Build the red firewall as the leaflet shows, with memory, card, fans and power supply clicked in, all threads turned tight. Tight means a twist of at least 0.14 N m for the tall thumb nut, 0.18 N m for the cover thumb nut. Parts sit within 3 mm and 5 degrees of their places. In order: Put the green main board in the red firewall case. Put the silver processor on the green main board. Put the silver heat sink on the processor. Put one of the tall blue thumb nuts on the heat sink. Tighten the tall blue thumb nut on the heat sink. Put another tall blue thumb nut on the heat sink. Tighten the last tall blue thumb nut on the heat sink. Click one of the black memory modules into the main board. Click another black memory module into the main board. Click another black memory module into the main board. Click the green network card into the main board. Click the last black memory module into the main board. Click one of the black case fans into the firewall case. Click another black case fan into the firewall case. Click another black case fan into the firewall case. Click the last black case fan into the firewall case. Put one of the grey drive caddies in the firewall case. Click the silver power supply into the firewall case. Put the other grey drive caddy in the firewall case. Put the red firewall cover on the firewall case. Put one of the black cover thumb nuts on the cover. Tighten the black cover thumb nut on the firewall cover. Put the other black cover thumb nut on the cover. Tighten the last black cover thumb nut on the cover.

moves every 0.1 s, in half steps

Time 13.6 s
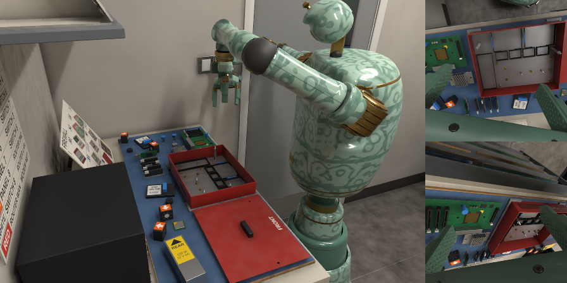C527 R512632590498585447584472453110e583582646 L510595525501600501503501400110e530544455

R458536433515438520500e399494475
R459528445521440521500e405476470
R461520459527442521500e415466466
R467514473530446519500e427460464
R466506489530452517500e437452462
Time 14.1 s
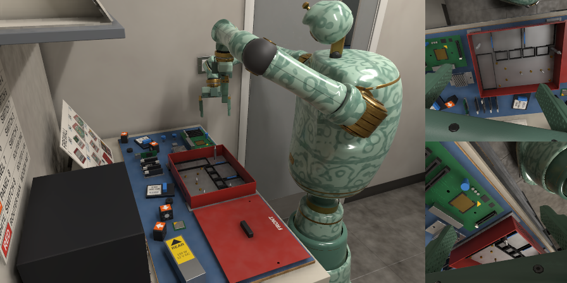C527 R502639578506595468600494502110e559577637 L510595525501600501503501400110e530544455

R468500501530458515500e447448463
R470494511530462513500e459448465 Le500500500
R472490515528468511500e469450467
R476488517526474509500e477458471
R480486517520480509500e485466478
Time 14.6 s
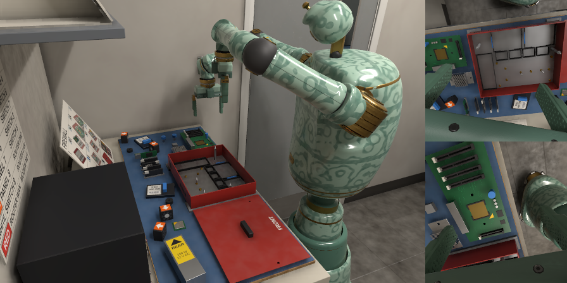C527 R494637581502600494595500532110e548563628 L510596525501600501503501400110e530544455

R488490516514488506500e490474484
R492492510510494502500
R498496504504496500500
hold
hold
hold
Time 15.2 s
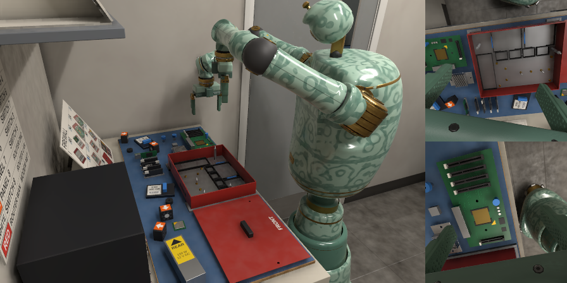C527 R493636583500600500593500537110e547560626 L510595525501600501503501400110e530544455

hold
hold
R502498498
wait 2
R500506494500500500460 L500502482500494500500
R500518488500500500460e492514498 L501504462500484500500
R500540488500498500460e488532500 L498510434500472500500
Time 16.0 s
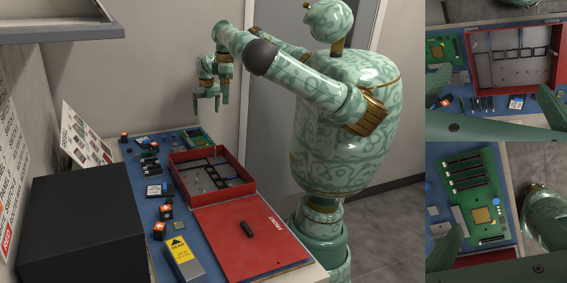C527 R493638582500600500593500537074e546561625 L510596521501600501508501400110e530544451

R500560492500498500460e486540500 L498514412500464500500
R500574496500500500465e484538498 L499514398500458500500
R502574498 L499514392500456498500
R502558500 L499516392498454498500
R502538500 L499518392498454500500
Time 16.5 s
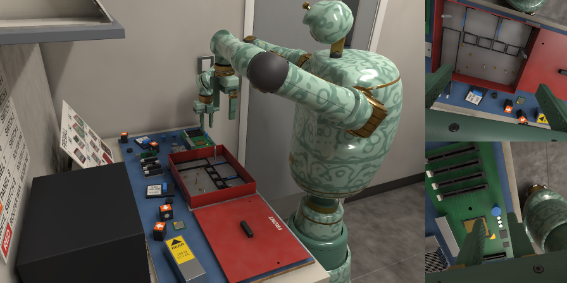C527 R493656581501600500593499537030e542571624 L509600495500600501545501411110e532547426

R502516500 L499516392498454500500
R500504500 L499516392500456498500
L499516392500456498500
L499516392498454500500
R502498500 L497516392498454500500
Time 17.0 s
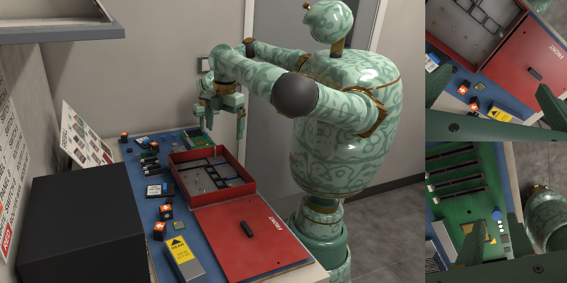C527 R493658581501600500593500537030e542572624 L508605466500600501578501437110e543552401

L499518394498456500500
L497524396498456500500
L497532398498458500500
L498548404498460500500
L500564416498466500500
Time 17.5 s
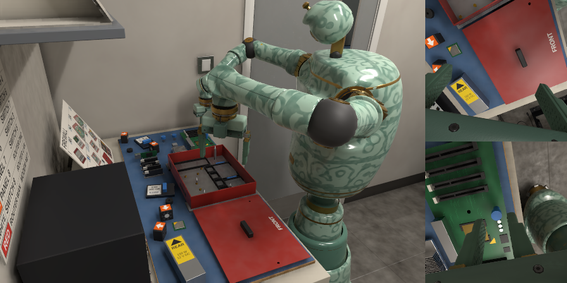C527 R493658581500600500593500537030e542572624 L507613438500600501596500473110e557561385

L499580442500476500500
L499592466500486500500
L498596486498494500500
L500594496
L502574500
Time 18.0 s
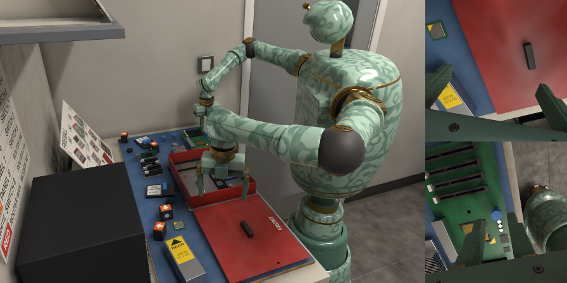C527 R493658581500600500593500537030e542572624 L507638429501600500599499485110e559572381

L502546500
L502522500
hold
hold
hold
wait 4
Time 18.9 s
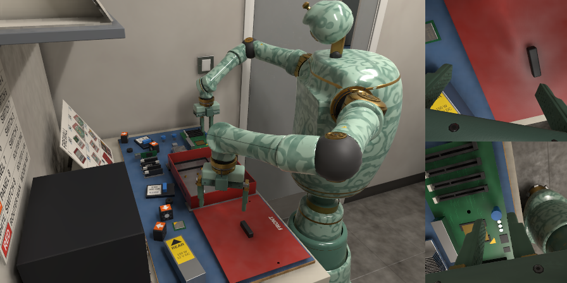C527 R493658581501600500593500537030e542572624 L507644429500600500599500485110e559575381

R500508502498500500500
R502518504496500500500
R502526502
R502530500
R500524500 L502498500
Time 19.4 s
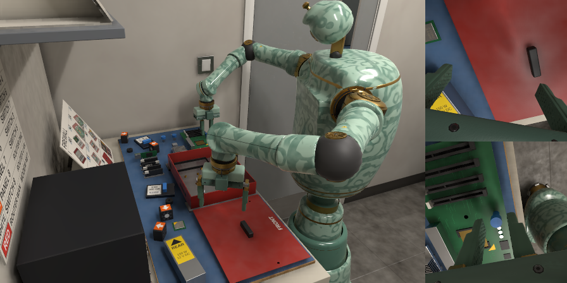C527 R493663581501600498593500537030e541575624 L507644429500600500599500485110e559575381

R500514500
R500506500
hold
hold
R502498500500500500471
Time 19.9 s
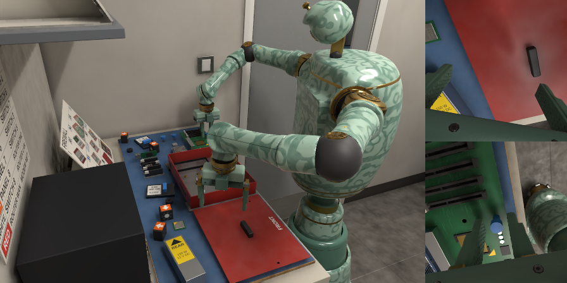C527 R493665581501600498593500537030e541576624 L507644429500600500599500485110e559575381

hold
hold
hold
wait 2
R500484500
R500468498
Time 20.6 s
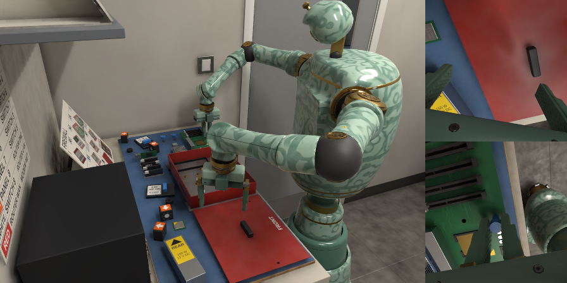C527 R493664581501600498593500537014e541576624 L507644429500600500599500485110e559575381

R500444486
R503428468e498458492
R503434442
R504452418
R504474404
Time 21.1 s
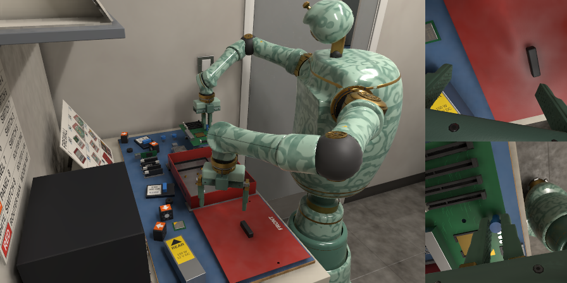C527 R494650569501600498593500537014e538567619 L507644429500600500599500485110e559575381

R503486400
R505492400
R505492400e462486431
R507494400e462488423
R505494400e466492421
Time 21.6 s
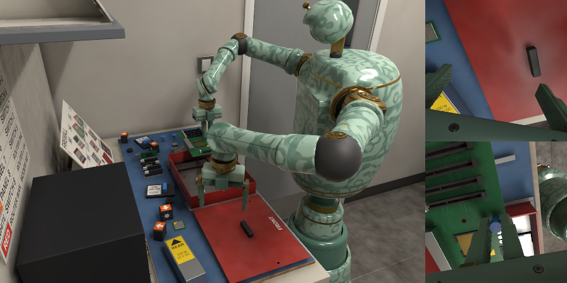C527 R495648543502600499593499537014e527563600 L507644429500600500599500485110e559575381

R505494400e470494419
R507494400
R507494400
R505494402
R505498402
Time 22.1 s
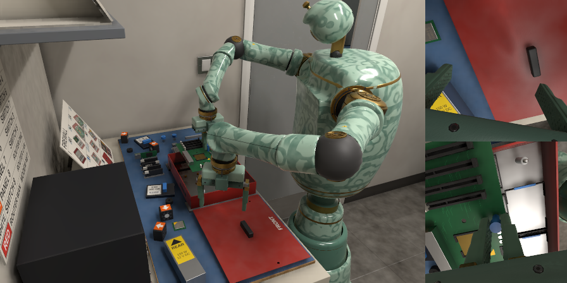C527 R496647516502600499593498537014e521563578 L507644429500600500599500485110e559575381

R504506404
R504524414
R504542430e498534430
R503548460e499532456
R500540486e499526480
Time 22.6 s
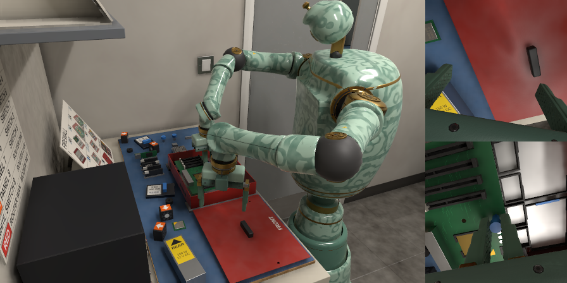C527 R497655495503600499593498537014e519571558 L507644429500600500599500485110e559575381

R498522500
hold
hold
hold
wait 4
R500498502
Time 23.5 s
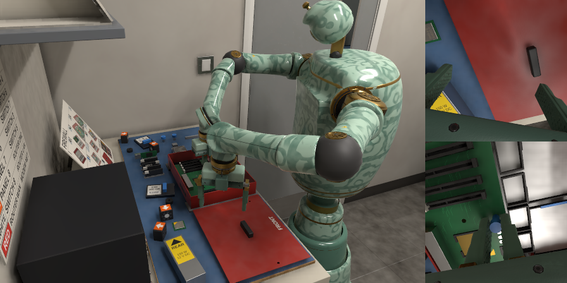C527 R497658495502600499593499537014e519573557 L507644429500600500599500485110e559575381

hold
hold
hold
R502502500
R502506498500500502500
R500510498
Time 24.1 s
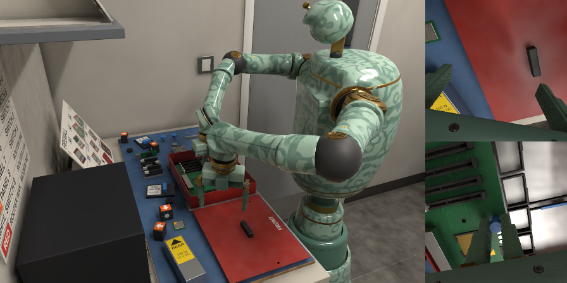C527 R497659495502600499593499537014e519574557 L507644429500600500599500485110e559575381

R500514500
R502518500
R500520500
R500520502
R502520502
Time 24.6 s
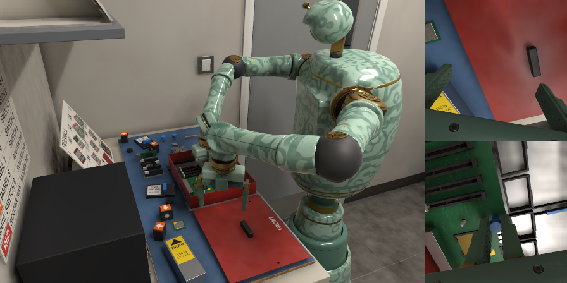C527 R497664495502600499593499537014e519577557 L507644429500600500599500485110e559575381

R500510500
hold
hold
R502500500
R502502500500500500510 L498500502500498500460
R502502500500500500508 L486502506500494500460
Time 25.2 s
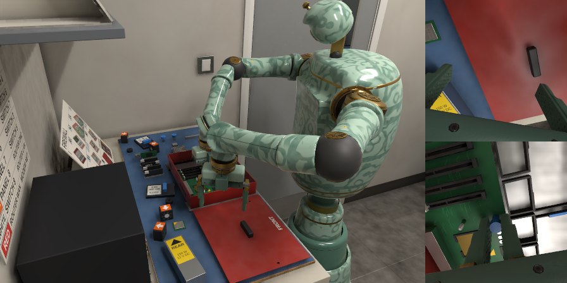C527 R497666495502600499593499537023e519578556 L507644429500600500599500486104e559575381

R500498500 L468506509500486500460
R500484500 L440510516500476500461
R500466504 L417514524500468500500
R501448522 L407518528500464500500
R505440544 L403520528500462502500
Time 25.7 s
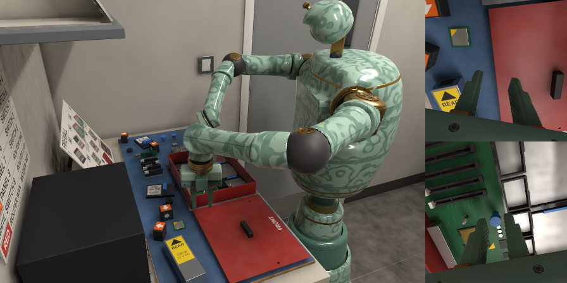C527 R497660497501600499593499537022e519574559 L490648434501600501600498509035e545577391

R506450570e502448566 L411526526500464502500
R508466590 L425534522500470502500
R509480600 L454538513500482502500
R511488604 L482536506500492504500
R511490604 L496522500
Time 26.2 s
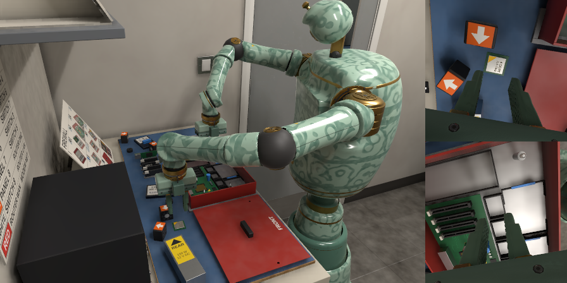C527 R499651520501600498593500537022e521564582 L474657439501600501595499531035e534583404

R511490604 L500506500
R511490606
R511492606e540488587
R509490606
R509490604
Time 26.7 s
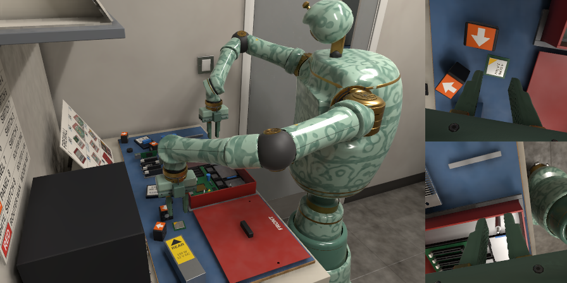C527 R501648548501600498593500537022e531562607 L473658439500600501595500531035e534584404

R511490604
R511492602e560522582
R509492600e562530576
R508492592e557520557
R506494570
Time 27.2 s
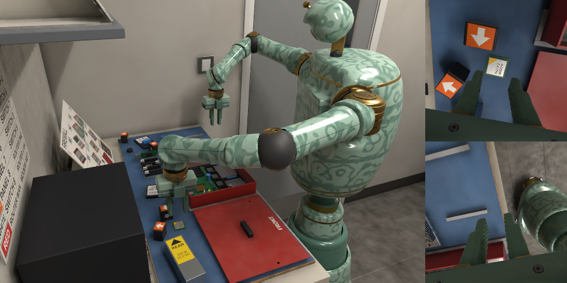C527 R503646575501600498593500537022e547566628 L474658439500600501595500531035e535584404

R505494544
R503496522 L500498498
hold
hold
hold
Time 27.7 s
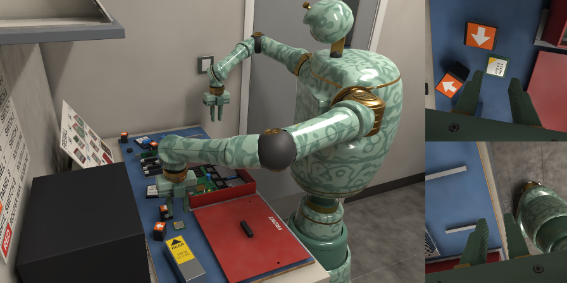C527 R504645581501600498593500537022e551567631 L474658438500600501595500531035e535584404

hold
L502514500
L502532500
L502548500
L502552500
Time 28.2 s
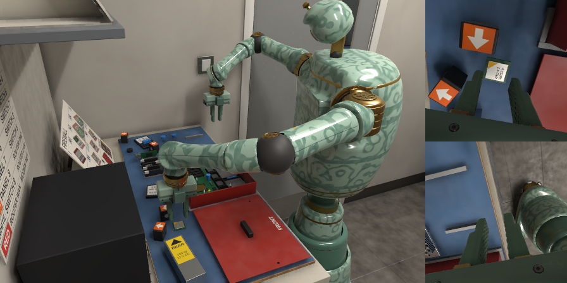C527 R504645581501600498593500537022e551567631 L474664438500600501595499531035e534587405

L502542500
L502524500
L500510500
hold
hold
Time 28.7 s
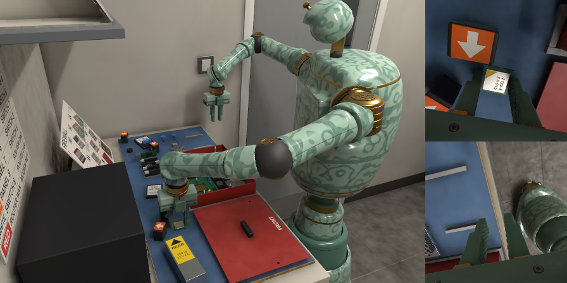C527 R504645581501600498593500537022e551567631 L474670438500600501595500531035e534591406

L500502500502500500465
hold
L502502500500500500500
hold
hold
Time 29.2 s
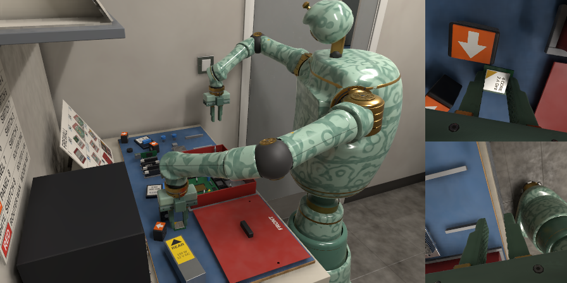C527 R504645581501600498593500537022e551567631 L474670438500600502595500531029e534591406

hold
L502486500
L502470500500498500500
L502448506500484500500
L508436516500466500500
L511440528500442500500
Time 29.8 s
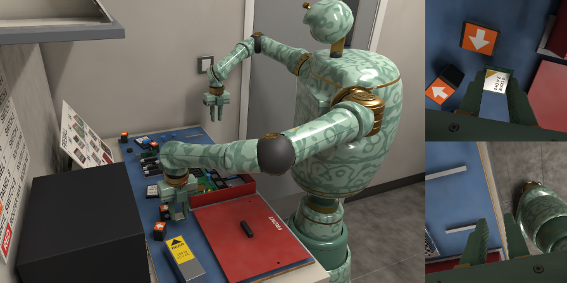C527 R504645581501600498593500537022e551567631 L474661440499600502590500543029e535586404

L513454538500422498500
L515470544500412498500
L517480546500410500500
L517488546500408500500
L515492544500406500500
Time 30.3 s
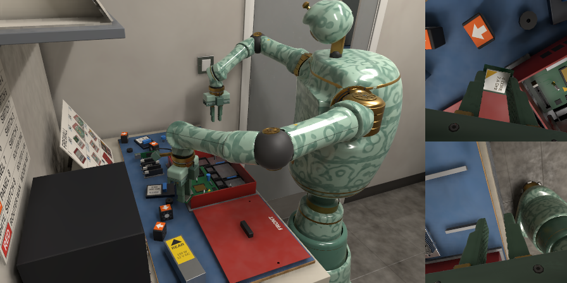C527 R504645581501600498593500537022e551567631 L478653451500600501532499595029e533584406

L515496546500408500500e490506518
L517498546500408500500
L517500546502406500500
L517502544502408500500
L515502544500408498500
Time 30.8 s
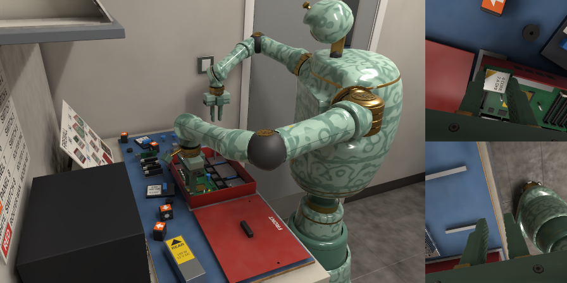C527 R504645581501600498593500537022e551567631 L482653464499600501449499586029e531588410

L515502546500408498500
L515504546500406500500
L517504546500406500500
L517506544500408500500
L515512544500408500500
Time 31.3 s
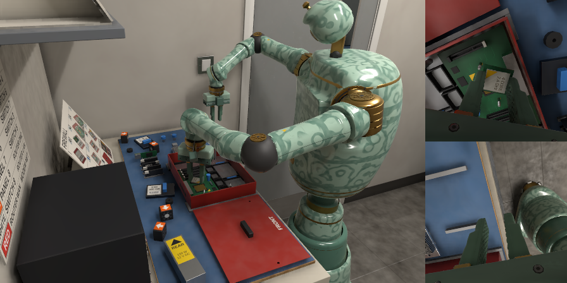C527 R504645581501600498593500537022e551567631 L486654476500600500401500517029e528594417

L515524542500414500500
L513532536500426500500
L507538522502454500500
L506536508502480500500
L502522502500494500500
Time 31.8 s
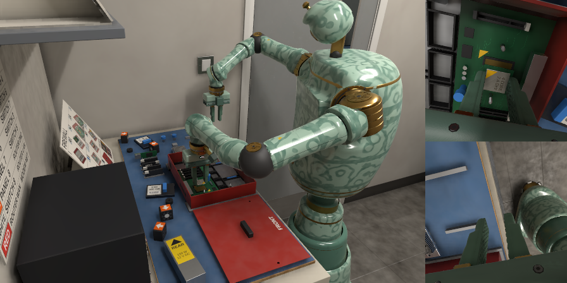C527 R504645581501600498593500537022e551567631 L489663484501600501407501463029e528603423

hold
hold
hold
hold
L500508498500498500500
L500516498
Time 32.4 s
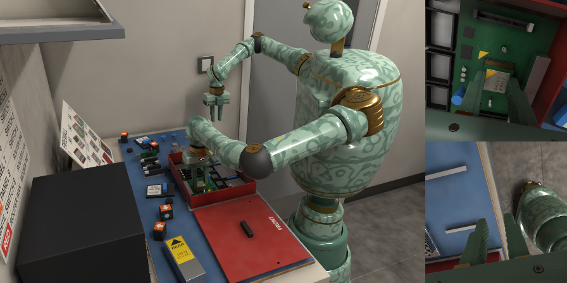C527 R504645581501600498593500537022e551567631 L489664484501600500407501462029e528604424

L500516500
L500512500
L502508500
hold
hold
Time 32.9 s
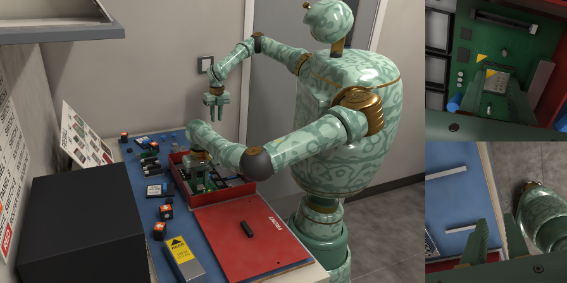C527 R504645581501600498593500537022e551567631 L489667484501600500408501462029e529606424

hold
R486506504500510500540 L500500500502500500515
R470516507500520500540 L500498500
R450528513500534500540 L500482498
R438536514500542500500 L502462494500502500500
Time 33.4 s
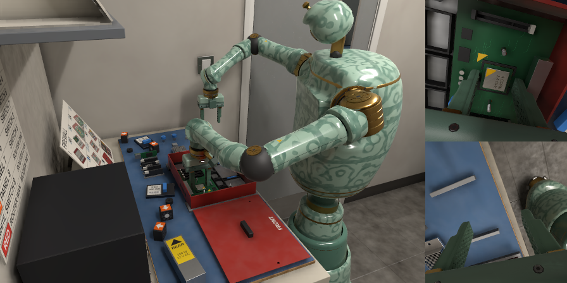C527 R496650583501600498598499519064e547569628 L489664484500600501407501462044e529605424

R446532515500538500500 L509440478500508500500
R462522511500528500500 L517430454500516500500
R482508504500514502500 L526438429500526500500
R494500500 L532456409500534500500
L535472397500538498500
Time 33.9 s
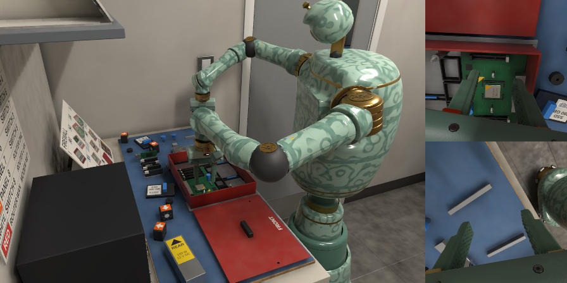C527 R488654584501600498600499503064e542571624 L494650467500600501401500483044e533595408

L537482393498538498500
R502500500 L537484393498540498500
L539484393500540498500
L537486397500538500500
L535488403500534500500
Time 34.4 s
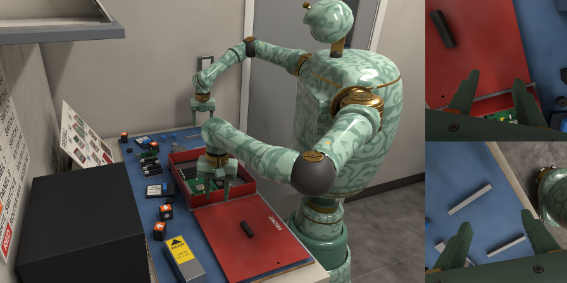C527 R489654584501600498600499503064e542571624 L504646439500600501402499519044e551588386

L526490425498528498500
L517492450498518498500
L509496476498508500500
L504498492500502500500
hold
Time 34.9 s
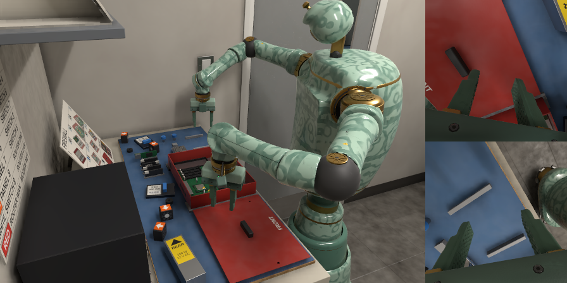C527 R489654584501600498600499503064e542571624 L507645429500600501405500530044e560586380

hold
B500500501
B500498509
B501494525
B503490542
B504486555
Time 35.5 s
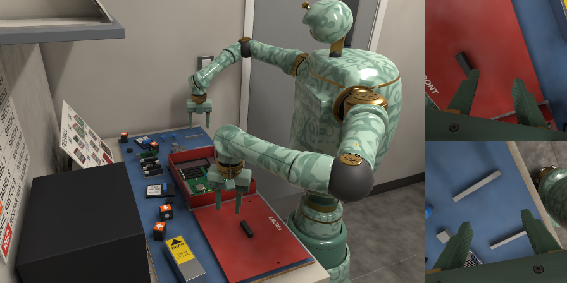C527 R483654578501600498600499510064e534571622 L512645425500600501403500523044e568586379

B504484564
B504484567
R502498500 B504485563
B504487555
R500500500500502500500 B503490543
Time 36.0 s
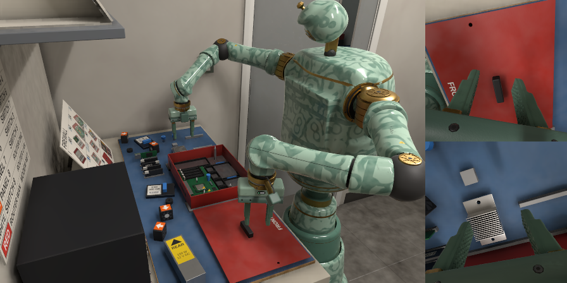C527 R468654554501600498595499532064e507571609 L531645412500600501400500500044e597586381

B502494527
hold
hold
hold
hold
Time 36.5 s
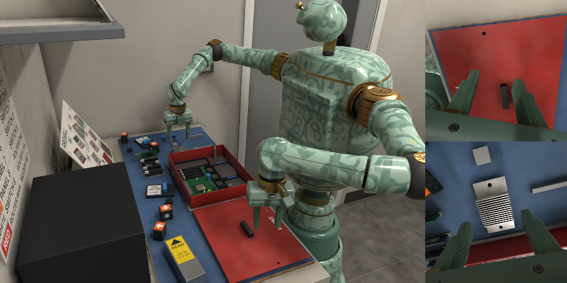C527 R465654549502600498593499536064e502571605 L535645410500600501400500496044e602586382

R500512498500498500500
R500528496
R500546496
R500556498
R500548500
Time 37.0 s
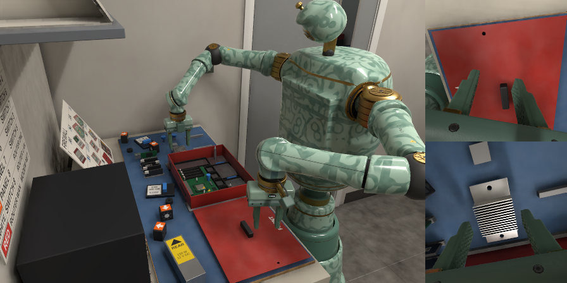C527 R465664548502600499593499537064e500576603 L535645410500600501400500496044e602586382

R500528500
R502512500
hold
hold
R500498500500500500460
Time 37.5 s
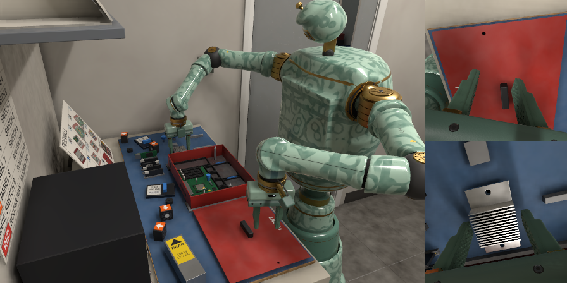C527 R465668549502600498593499537064e500578602 L535645410500600501400500496044e602586382

R500498500500500500460
R500498500500498500460
R500498500500498500490
R500498500500500500490
R502498500500500500490
hold
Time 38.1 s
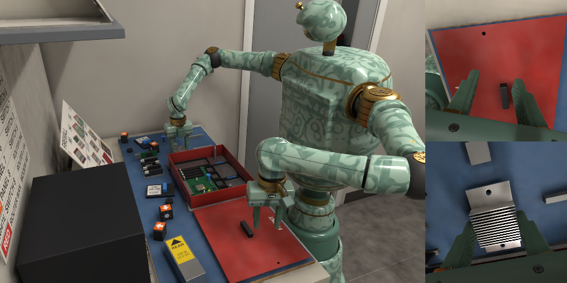C527 R465668548502600499593499537051e500578602 L535645410500600501400500496044e602586382

hold
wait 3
R500486500
R500470500
R502446498
R504430494e506462506
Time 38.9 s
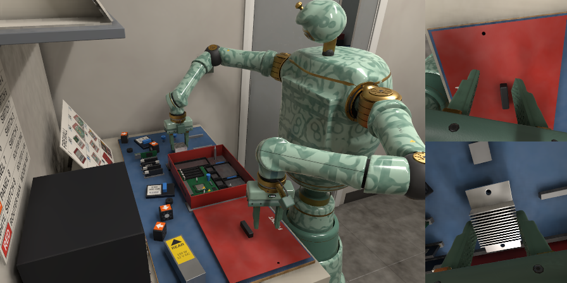C527 R465662548502600498593499538051e501575603 L535645410500600501400500496044e602586382

R511430474e500456490
R519444448e493464472
R530468425
R534488409
R539500403
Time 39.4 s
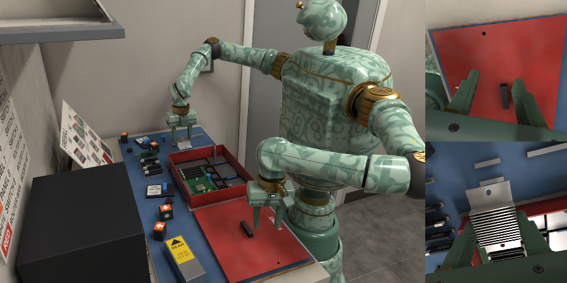C527 R471650533502600499593499538051e498567594 L535645410500600501400500496044e602586382

R539502401
R539504401
R539504403e490494412
R538502405
R537502403
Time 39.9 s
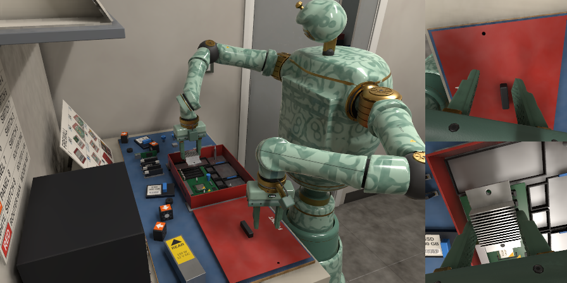C527 R481651507502600499593498537051e495566571 L535645410500600501400500496044e602586382

R539502403
R536504407
R530510423
R521518445
R511526470
